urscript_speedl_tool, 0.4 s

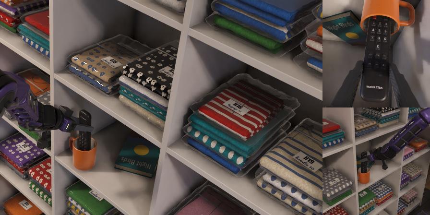R -127 917 1133, 52 58 63, -77 0 64, 45. Camera 1094, 8 58 81, 99 -13 0

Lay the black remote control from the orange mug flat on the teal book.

speedl(in_tool([-0.097, -0.012, -0.096, -0.01, -0.13, 0.29]), a=5)
rq_move(143)
